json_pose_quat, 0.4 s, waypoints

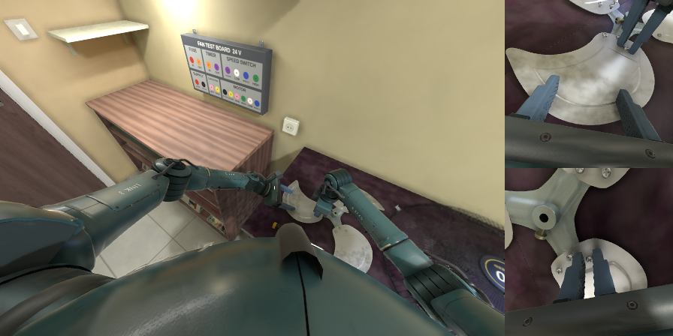R 466 -178 770, -1 -1 -100, -94 34 0, 11. L 503 -67 768, 12 -82 -55, -99 -14 0, 72. Base. Head 11 49. Camera 103 16 1395, 65 13 -75, 20 -98 0
{"right": {"position": [0.466, -0.178, 0.770], "rotation": [0.005, 0.574, -0.819, 0.000], "gripper": 0.011}, "left": {"position": [0.503, -0.067, 0.768], "rotation": [0.310, 0.667, -0.576, 0.357], "gripper": 0.072}, "base": [0.000, 0.000, 0.000], "head": [0.200, 0.850]}

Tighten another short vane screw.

{"right": {"position": [0.469, -0.176, 0.766], "rotation": [0.000, 0.763, -0.647, 0.000]}, "left": {"position": [0.499, -0.064, 0.748], "rotation": [0.300, 0.674, -0.583, 0.342], "gripper": 0.073}, "head": [0.201, 0.847]}
